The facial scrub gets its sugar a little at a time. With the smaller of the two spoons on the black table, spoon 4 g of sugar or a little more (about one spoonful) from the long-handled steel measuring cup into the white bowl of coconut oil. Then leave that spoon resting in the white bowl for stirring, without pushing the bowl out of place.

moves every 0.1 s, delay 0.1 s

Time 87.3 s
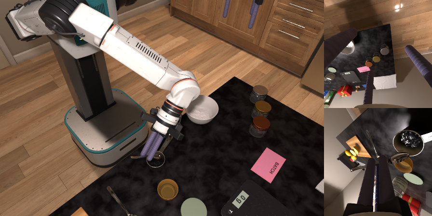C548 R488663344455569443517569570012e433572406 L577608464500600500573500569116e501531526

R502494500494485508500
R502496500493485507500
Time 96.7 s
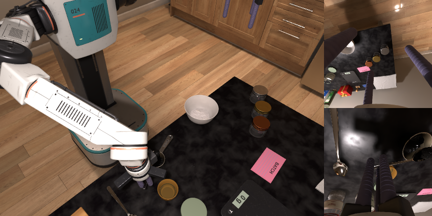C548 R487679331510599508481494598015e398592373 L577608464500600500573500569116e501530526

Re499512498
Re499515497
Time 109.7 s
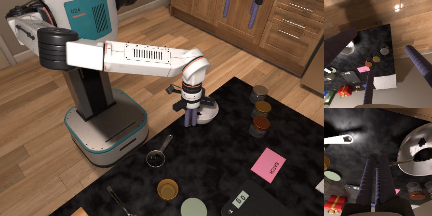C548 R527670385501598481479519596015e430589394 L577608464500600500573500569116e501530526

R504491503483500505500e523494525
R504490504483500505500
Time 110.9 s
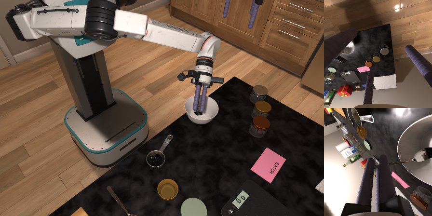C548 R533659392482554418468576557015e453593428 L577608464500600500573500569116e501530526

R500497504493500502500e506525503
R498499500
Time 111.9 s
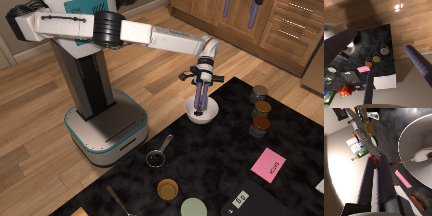C548 R533658394481545413466580549015e454598429 L577608464500600500573500569116e501530526

hold
hold
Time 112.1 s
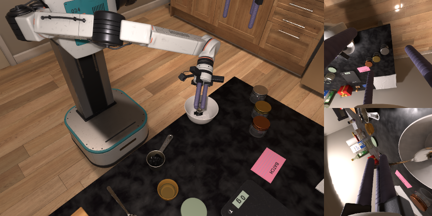C548 R533658394481545413466580549015e454598429 L577608464500600500573500569116e501530526

hold
hold
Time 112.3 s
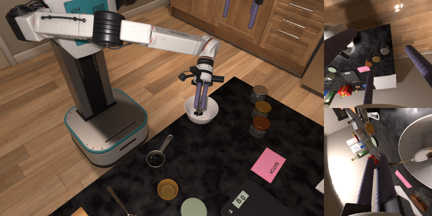C548 R533658394481545413466580549015e454598429 L577608464500600500573500569116e501530526

hold
hold
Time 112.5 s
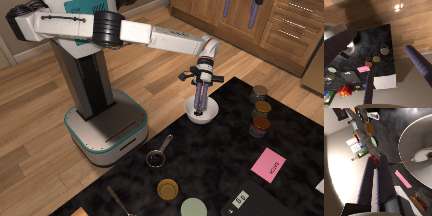C548 R533658394481545413466580549015e454598429 L577608464500600500573500569116e501530526

hold
hold
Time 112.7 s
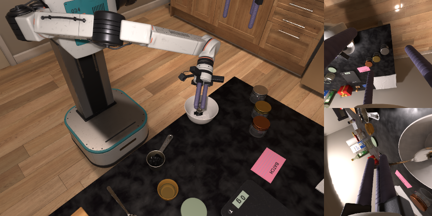C548 R533658394481545413466580549015e454598429 L577608464500600500573500569116e501530526

R497503496505500499500
R496509492509500497500
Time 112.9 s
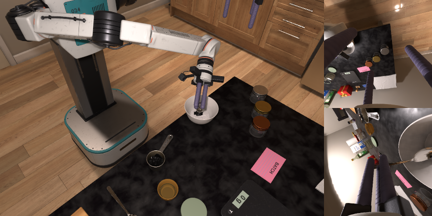C548 R533659394481546413466580550015e453597427 L577608464500600500573500569116e501530526

R496513489512500496500
R496515489514500495500
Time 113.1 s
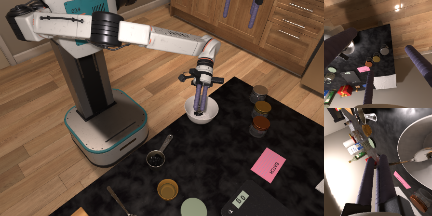C548 R533661391482554417468576556015e452597423 L577608464500600500573500569116e501530526

R496515491514499495500
R497515493513499496500e489507478
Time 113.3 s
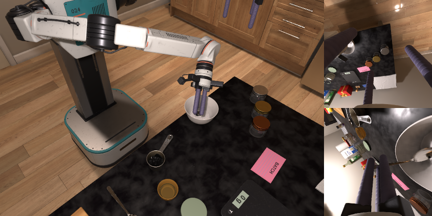C548 R532666388485565425471569566015e449596417 L577608464500600500573500569116e501530526

R497514494510500497500e493511484
R497512496507500498500
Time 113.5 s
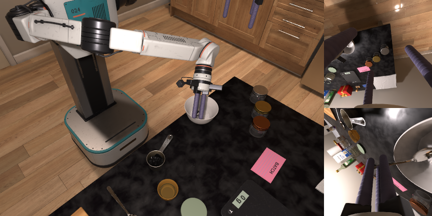C548 R532669387486570430472565571015e447598413 L577608464500600500573500569116e501530526

R498506499504500498500
hold
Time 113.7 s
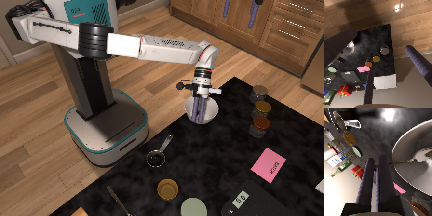C548 R532671386487573433473562574015e446598411 L577608464500600500573500569116e501530526

hold
hold
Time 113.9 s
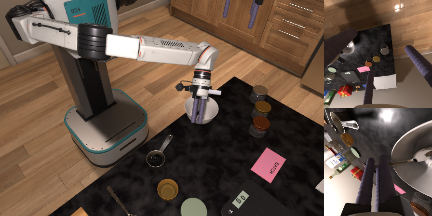C548 R532671387487574434473562574015e446598411 L577608464500600500573500569116e501530526

hold
hold
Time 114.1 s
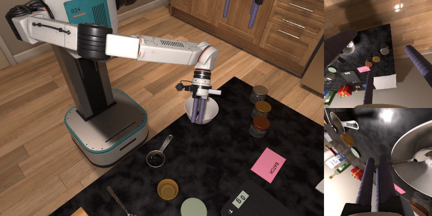C548 R532671387487574434473562574015e446598411 L577608464500600500573500569116e501530526

hold
R498498500500500500510
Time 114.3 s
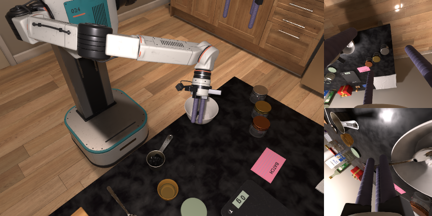C548 R532671387487574434473562574015e446598411 L577608464500600500573500569116e501530526

R498498500500500500509
R499499500
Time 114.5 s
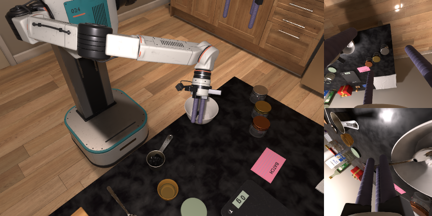C548 R532671386487574434473562574026e446598411 L577608464500600500573500569116e501530526

hold
R498498501
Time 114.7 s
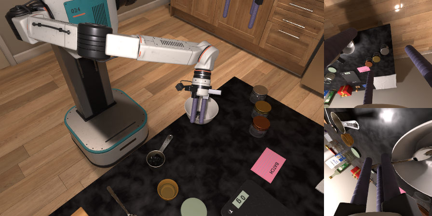C548 R532671386487574434473562574024e446598411 L577608464500600500573500569116e501530526

R498492503
R499485505500500500536
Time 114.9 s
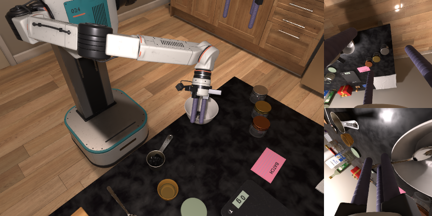C548 R532671387487574434473562574024e446597411 L577608464500600500573500569116e501530526

R500478507
R500472508e501490505
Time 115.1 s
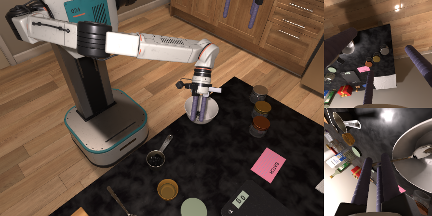C548 R532666388487574433473562574025e446594412 L577608464500600500573500569116e501530526

R500465507e500488505
R499459506e500484506
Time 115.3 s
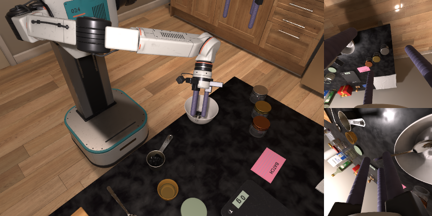C548 R532660390487574434473562574059e445591413 L577608464500600500573500569116e501530526

R499456506e500481508
R499458505e501483509
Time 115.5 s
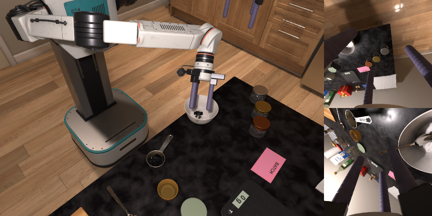C548 R532648391487574434473562574060e445586414 L577608464500600500573500569116e501530526

R499468504e502490508
R499479503
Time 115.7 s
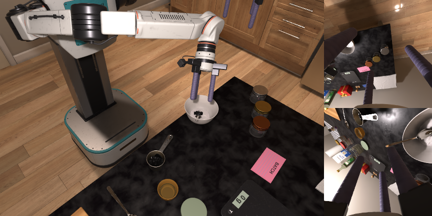C548 R533642392487574434473562574060e444583415 L577608464500600500573500568116e501530526

R499489501
hold
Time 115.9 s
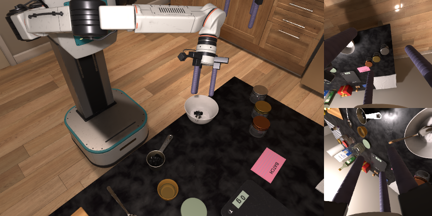C548 R533639393487574434473562574060e444581416 L577608464500600500573500569116e501530526

hold
hold
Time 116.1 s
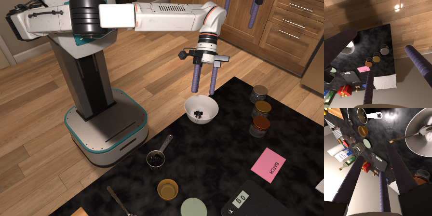C548 R533639393487574434473562574060e444581416 L577608464500600500573500569116e501530526

hold
hold
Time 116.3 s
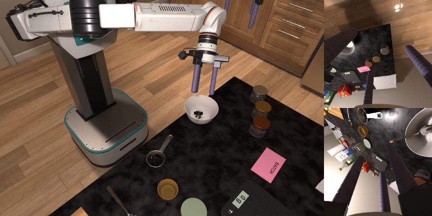C548 R533639393487574434473562574060e444581416 L577608464500600500573500569116e501530526

hold
hold
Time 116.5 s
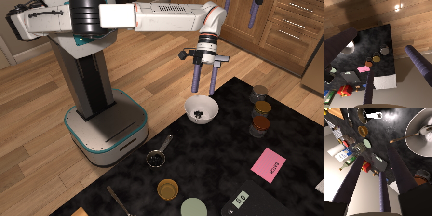C548 R533639393487574434473562574060e444581416 L577608464500600500573500569116e501530526

hold
hold
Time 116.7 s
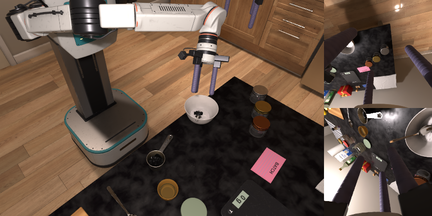C548 R533639393487574434473562574060e444581416 L577608464500600500573500569116e501530526

hold
hold
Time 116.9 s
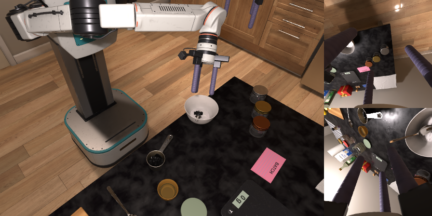C548 R533639393487574434473562574060e444581416 L577608464500600500573500569116e501530526

hold
hold
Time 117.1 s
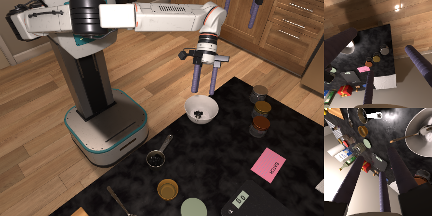C548 R533639393487574434473562574060e444581416 L577608464500600500573500569116e501530526

hold
hold
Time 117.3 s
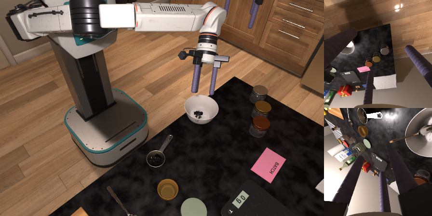C548 R533639393487574434473562574060e444581416 L577608464500600500573500569116e501530526

done
